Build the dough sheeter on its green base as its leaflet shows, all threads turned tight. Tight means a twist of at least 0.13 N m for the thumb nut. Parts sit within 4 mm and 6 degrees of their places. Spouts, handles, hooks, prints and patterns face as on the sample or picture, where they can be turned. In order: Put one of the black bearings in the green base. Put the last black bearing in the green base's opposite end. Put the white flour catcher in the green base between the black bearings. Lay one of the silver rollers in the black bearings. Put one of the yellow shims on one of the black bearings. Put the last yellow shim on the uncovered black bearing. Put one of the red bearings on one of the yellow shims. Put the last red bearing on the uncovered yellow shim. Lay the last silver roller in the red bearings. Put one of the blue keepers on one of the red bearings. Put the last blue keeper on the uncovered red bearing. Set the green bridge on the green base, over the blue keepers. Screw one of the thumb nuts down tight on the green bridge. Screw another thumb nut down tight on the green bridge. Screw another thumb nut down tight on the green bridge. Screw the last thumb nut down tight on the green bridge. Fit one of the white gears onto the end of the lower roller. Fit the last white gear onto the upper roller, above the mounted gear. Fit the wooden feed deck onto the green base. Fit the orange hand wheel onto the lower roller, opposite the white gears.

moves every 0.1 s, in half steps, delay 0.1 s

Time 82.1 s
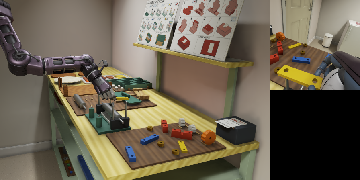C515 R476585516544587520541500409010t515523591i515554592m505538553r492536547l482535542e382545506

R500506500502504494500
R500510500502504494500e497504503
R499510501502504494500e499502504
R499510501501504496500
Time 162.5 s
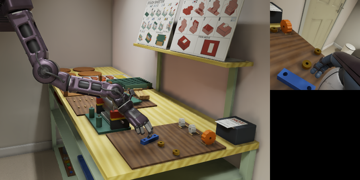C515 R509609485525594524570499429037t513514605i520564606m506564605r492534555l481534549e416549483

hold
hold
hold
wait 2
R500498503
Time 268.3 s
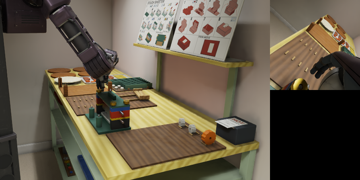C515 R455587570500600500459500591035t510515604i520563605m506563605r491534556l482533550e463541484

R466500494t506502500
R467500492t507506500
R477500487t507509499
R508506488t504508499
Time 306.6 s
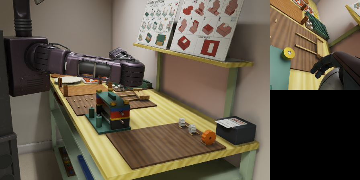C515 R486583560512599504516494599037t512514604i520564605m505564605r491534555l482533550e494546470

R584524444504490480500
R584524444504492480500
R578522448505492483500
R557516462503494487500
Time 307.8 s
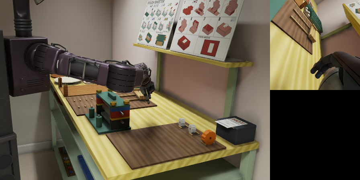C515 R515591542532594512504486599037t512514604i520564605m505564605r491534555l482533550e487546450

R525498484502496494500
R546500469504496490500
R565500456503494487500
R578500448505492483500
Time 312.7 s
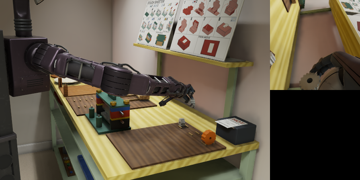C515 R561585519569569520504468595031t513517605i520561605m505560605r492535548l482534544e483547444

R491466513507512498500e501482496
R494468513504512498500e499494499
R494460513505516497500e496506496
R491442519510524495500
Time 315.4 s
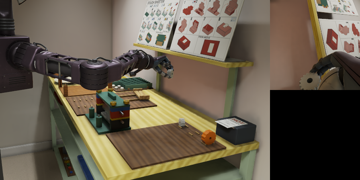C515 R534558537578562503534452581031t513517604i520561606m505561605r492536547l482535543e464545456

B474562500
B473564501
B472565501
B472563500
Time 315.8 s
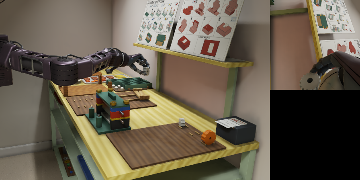C515 R507558549578562504534452581031t513517604i520561606m505561605r492536547l482535543e437545467

B473562500
B474560500
B476556500
B479551500
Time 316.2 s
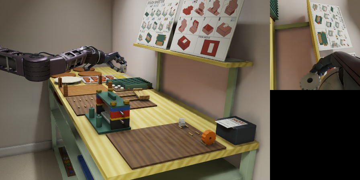C515 R480557559578562504534452581031t513517604i520561606m505561605r492536547l482535543e410545478

B481545500
B484537500
B487530500
B491522500
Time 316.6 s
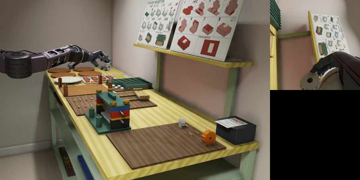C515 R461557567579562504534452581031t513517604i520561606m505561605r492536547l482535543e390545486

B494513500
hold
hold
hold
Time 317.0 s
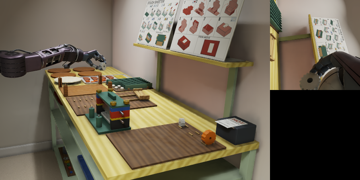C515 R456557569578562504534452581031t513517604i520561606m505561605r492536547l482535543e384545489

hold
hold
hold
hold
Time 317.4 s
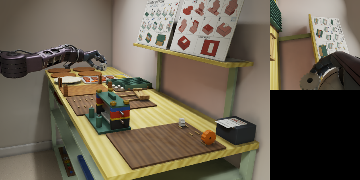C515 R457557569578562503534452581031t513517604i520561606m505561605r492536547l482535543e384545489

hold
R504500514503502497500
R508502531504504493500
R516506551508508488500t501522494i498488497
R521510564513514485500
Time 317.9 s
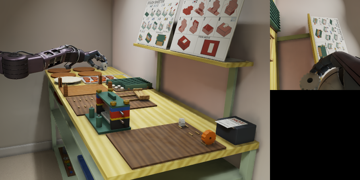C515 R458558572580560503534450580031t513517604i520561606m505561605r492536547l482535543e385547492

R519520563516518485500
R516528554516518488500
R511538542516520490500
R505548531518524492500
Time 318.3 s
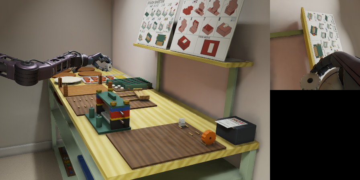C515 R463562584585552500537439570031t512517604i519561606m504561605r492536547l482535543e389557506

R498558520517526496500
R494564513515524498500e490546545
R489564504511524499500
R486566498510524501500
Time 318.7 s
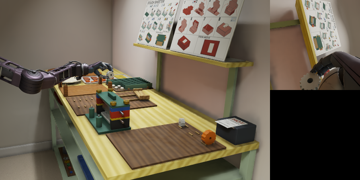C515 R464574589586550491546430554031t512517604i519561605m504561605r492536547l482535543e387568517

R483566493509522502500
R480566490506522502500
R475570486504522504500
R469574484504522504500
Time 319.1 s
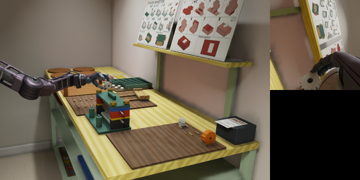C515 R460588587583552480555428541031t512517604i519561605m504561605r492536547l482535543e384577523

R469572484502520504500e466548521
R472562486500518503500e462552522
R478552489500512503500e464544519
R485538492499508501500e472532513
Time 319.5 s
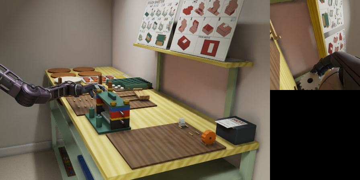C515 R455603583578555470563429531031t512517604i519561605m504561605r492536547l482535543e377586528

R493520496e485516508
hold
hold
hold
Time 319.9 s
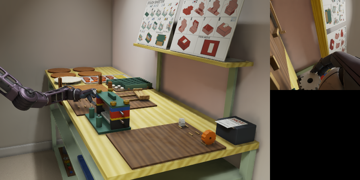C515 R453609582576555467564429530031t512517604i519561605m504561605r492536547l482535543e373591530

hold
hold
R497496500
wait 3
R499498499
R500498497499502499500
R500498494497502497500e492508503
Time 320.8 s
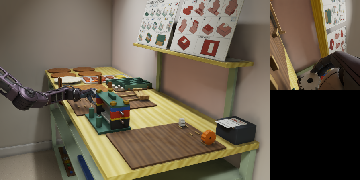C515 R453609582576555467564429530031t512517604i519561605m504561605r492536547l482535543e373591529

R501498493e492510501
R501498490e494508498
R503498487499502499500
R502498489
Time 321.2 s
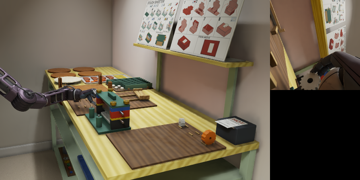C515 R454608580576554465564429530031t512517604i519561605m504561605r492536547l482535543e372592529

R504498490
R504498490
R504498490
R504498490t500522494m501490497
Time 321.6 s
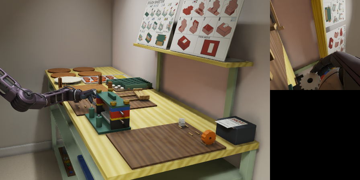C515 R455608578576554464564429530031t512517604i519561605m504561605r492536547l482535543e372592528

R504498490
R505498488500500500500
R503498487
R503498487
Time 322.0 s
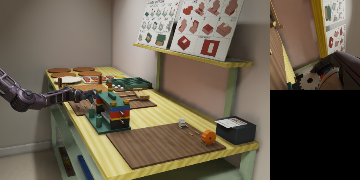C515 R456608576576554464564429530031t512517604i520561605m506561605r492536547l482535543e372592527

R504498490
R502498491
R501498493
hold
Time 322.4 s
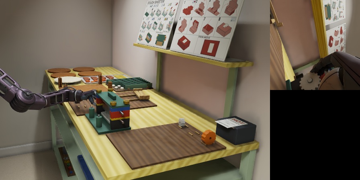C515 R456608575576554464564429530031t511517604i520560605m506561605r492536547l482535543e372591525

hold
R497500500
R497500503
R496500504t502523494i499488497
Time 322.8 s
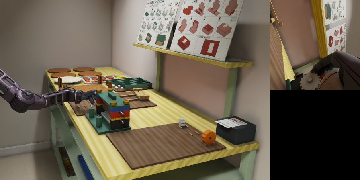C515 R457608574576554464564429530031t511517604i520561605m506561605r492536547l482535543e372591525

R495498506
hold
hold
Rt504523494m499489497
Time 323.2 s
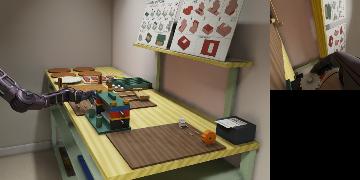C515 R456608575576554464564429530031t510517604i520560605m506561606r492536547l482535543e372592525

hold
Rt503517496i499491498m499492498
Rt501506499i500497499m500497499
Rt500499500i500501500m501501500
Rt500497500i500503500m501503500
Rt500495500i500505500m501505500
Rt501491500i500510500m500510500r500499503l500500501
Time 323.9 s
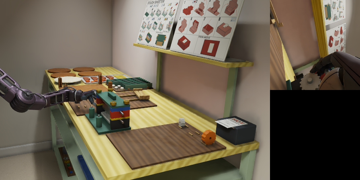C515 R456608575576554464564429530035t510515604i520562605m506563606r492536547l482535543e372592526

Rt502493500i500507500m500507499l501499504
Rt502497500r500498506l500499504
Rr500499503l500499502
Rl500500501
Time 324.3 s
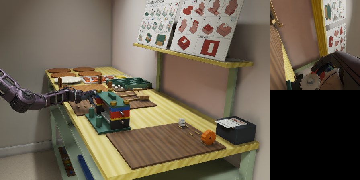C515 R456608575576554464564429530051t512507604i520570605m506571605r492535550l482534546e372592526

R497498503r500500502l500500501
R492496515r500499502
R485490529500498500500r500499502l500500501
R480476544494492500500m499499500r500500502l500500501
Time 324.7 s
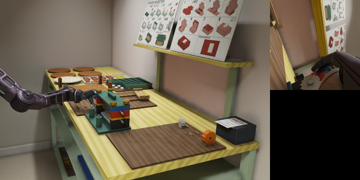C515 R455608577576554464564429530050t512508604i520571605m506571605r492533554l481534548e372592527

R478460550489484501500l501499502
R481448542485474502500
R488442532483468504500
R492438525482466503500e529466461
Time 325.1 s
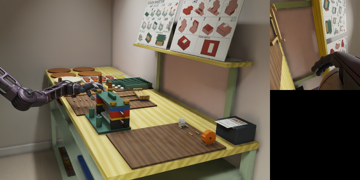C515 R452600587580552471560433545050t512508604i520571605m505570605r492534555l482533550e373591527

R492438525482468503500e530460466
R492440525480468504500
R492440525480468504500
R492438525482466503500
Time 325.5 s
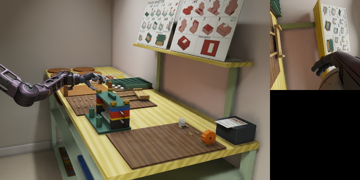C515 R451587592584551483548443566050t512508604i520571605m505570605r492534555l482533550e379583521

R493438523482466503500
R493438523482466503500
R493442523482468503500
R493452520485474502500
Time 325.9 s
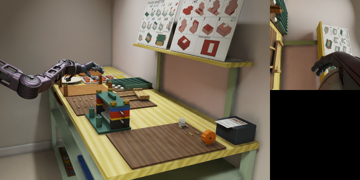C515 R450574598586551497531454583050t512508604i520571605m505570605r492534555l482533550e385573516

R495466514490482502500
R496482507496492502500
hold
R497498500
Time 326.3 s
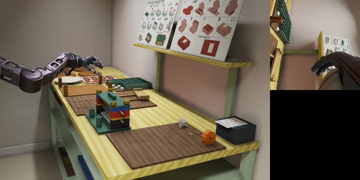C515 R449568600585552503522460589050t512508604i520571605m505570605r492534555l482533550e388566515

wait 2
B504496497
B509489492
B516481487
B523473482
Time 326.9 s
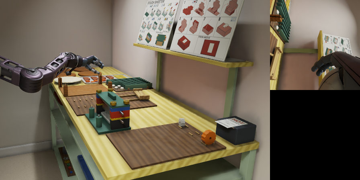C515 R451568598585552502523460589050t512508604i520571605m505570605r492534555l482533550e390566514

B529466477
B534460473
B537455469
B541451466
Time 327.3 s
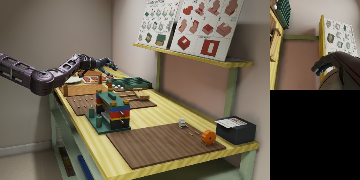C515 R473568585585552496529460587050t512508604i520571605m505570605r492534555l482533550e406566504

B542449465
B543448464
B544447463
B543447464
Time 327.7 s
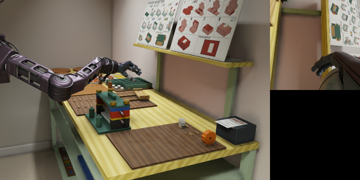C515 R504569561584553487538460584050t512508604i520571605m505570605r492534555l482533550e429566487

B541450466
B538454469
R493494502 B535459471
B530464475
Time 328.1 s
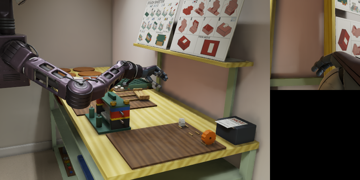C515 R533569533582553479546460579050t512508604i520571605m505570605r492534555l482533550e450566469

B524471480
B518479485
B512486490
B506494496
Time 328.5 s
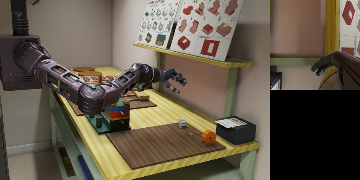C515 R548569515581553474551460576050t512508604i520571605m505570605r492534555l482533550e462566456

hold
hold
hold
hold
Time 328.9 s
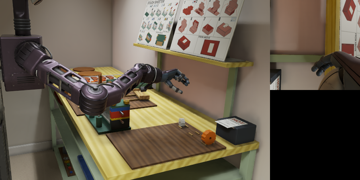C515 R550568514581552473551460576050t512508604i520571605m505570605r492534555l482533550e463566455

hold
hold
hold
R498506506497494500500
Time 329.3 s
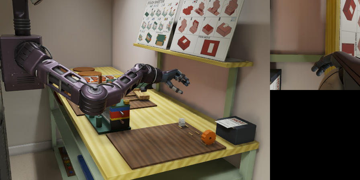C515 R550568513581553473551460576050t512508604i520571605m505570605r492534555l482533550e463566455

R499516510495488503500
R501530517489480506500
R503538524485472508500
R504544525484468510500
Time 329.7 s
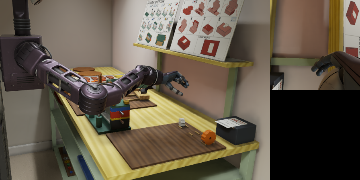C515 R550572516582553478546464581050t512508604i520571605m505570605r492534555l482533550e463565454

R503544524484468510500
R502544525485470508500
R502542525485470508500
R502544528485468511500
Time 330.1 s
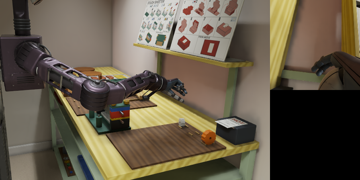C515 R552582521582557489528477593050t512508604i520571605m505570605r492534555l482533550e465561455

R503544527485468511500
R503542524485470508500
R503538518485474508500
R503542518485474508500e516496536
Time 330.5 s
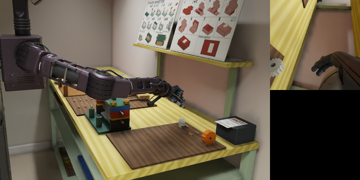C515 R553591527579561501507489599050t512508604i520571605m505570605r492534555l482533550e470553459

R501548523486474509500e508534542
R497548521491478508500e504542538
R497538513495486503500
R498522506497494500500
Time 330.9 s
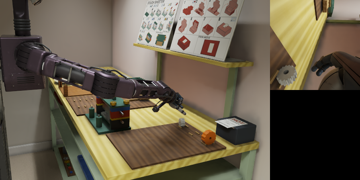C515 R554601531574566508490499599050t512508604i520571605m505570605r492534555l482533550e472556467

hold
R496500502
hold
hold
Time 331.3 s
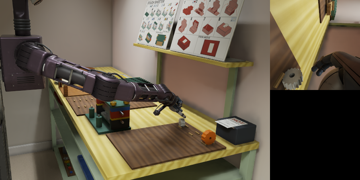C515 R554604532574567510487500599050t512508604i520571605m505570605r492534555l482533550e472559469

hold
R497510500500498500500
R497522500499496501500
R499534501
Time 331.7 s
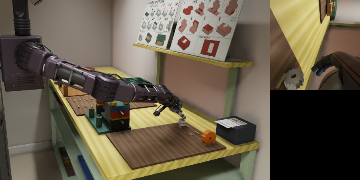C515 R554606531574567510486500599050t512508604i520571605m505570605r492534555l482533550e472559470

R499538501
R497534500
R497526500
R497514500
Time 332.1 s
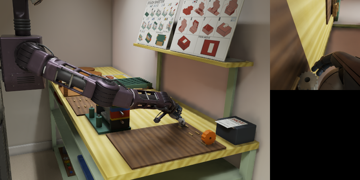C515 R554614531573567511486500599050t512508604i520571605m505570605r492534555l482533550e471565473

hold
hold
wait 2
Rt500505500i500495500m500495500
hold
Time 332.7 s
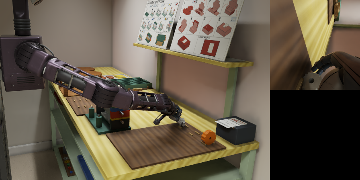C515 R554615531573567511486500599050t512508604i520570605m505570605r492534555l482533550e471566474

Rt500505500i500495500m500495500
Rt500504500i500495500m500495500
Rt500504500i500495500m500495500
Rt500504500i500495500m500496500
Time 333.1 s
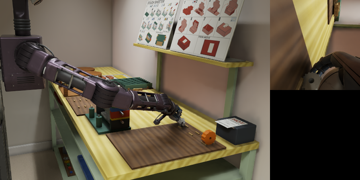C515 R554615531573567511486500599037t513514605i520564605m505563605r492534555l482533550e471566474

Rt500501500i500495500m500495500
Ri500499500m501500500
Rt501510498i499496499m500497499r500500499l500500499
Rt502520496i499493498m500494498r500500497l500500498
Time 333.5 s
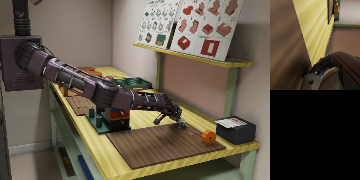C515 R554615531573567511486500599035t512514605i520561606m505561605r492534555l482533550e471566474

R497496500t502524494i499489498m500490497
R499484501i499489497l501500498
R497468500t501522494i498487497m500488496r500500498l501501498
R488448492503506497500m499488496r500500498
